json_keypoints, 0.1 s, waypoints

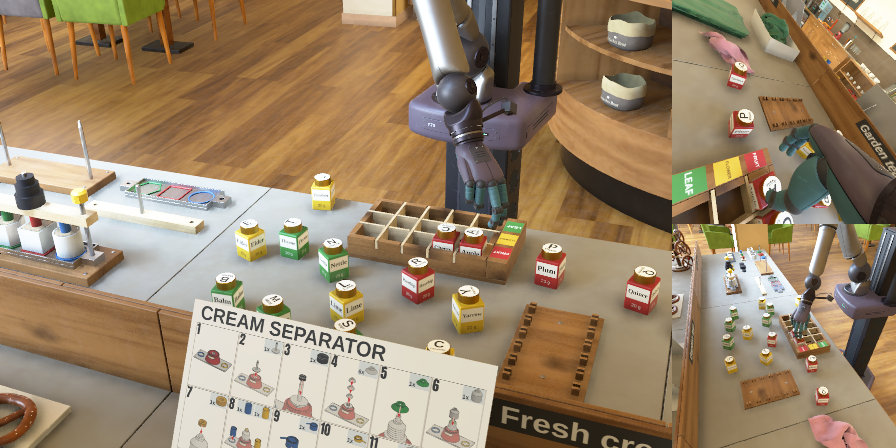R 413 206 135, -1 -1 -100, 65 76 -1, 58, tips 15 10 125, 24 83 125, 6 84 125, -10 40 64, -21 39 59. Base. Camera 1737 700 881, -74 -47 -48, -51 86 -5
{"arm": {"points": [413.6, 207.2, 255.1, 387.4, 176.6, 135.5, 437.9, 235.8, 134.6], "thumb": [15.2, 10.3, 124.7], "index": [23.8, 82.7, 125.2], "middle": [6.5, 83.6, 125.4], "ring": [-10.0, 39.9, 63.9], "little": [-21.3, 38.8, 59.3]}, "base": [0.0, 0.0, 0.000]}

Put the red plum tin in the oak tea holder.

{"arm": {"points": [397.2, 306.2, 245.2, 370.9, 277.5, 125.2, 423.7, 334.6, 125.1], "thumb": [15.3, 10.1, 124.7], "index": [23.7, 82.9, 125.2], "middle": [6.4, 83.8, 125.3], "ring": [-10.0, 39.9, 65.7], "little": [-21.0, 38.9, 59.1]}, "base": [-0.8, -0.2, 0.000]}
